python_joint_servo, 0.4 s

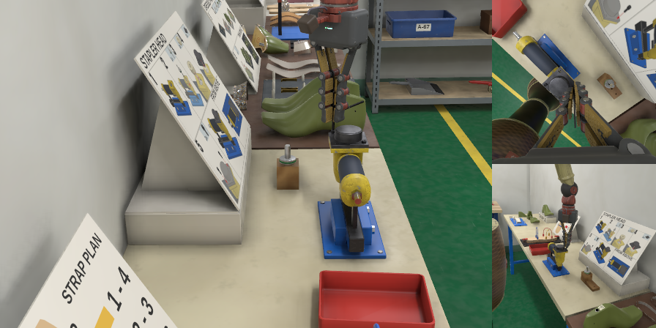R joints -7 21 33 104 0 22 135, 517 63 990, 1 0 -100, 78 -62 1, 3. Torso joints 398. Base. Camera 583 1171 1355, 8 -92 -39, -100 -7 -3
arm.servo_j([-0.126, 0.369, 0.573, 1.807, 0.006, 0.376, 2.361])
arm.gripper.move(0.003)
torso.move(0.398)
base.move(0.000, 0.000, 0.000)

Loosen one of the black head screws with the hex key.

arm.servo_j([-0.121, 0.366, 0.579, 1.799, 0.006, 0.376, 1.491])
arm.gripper.move(0.000)
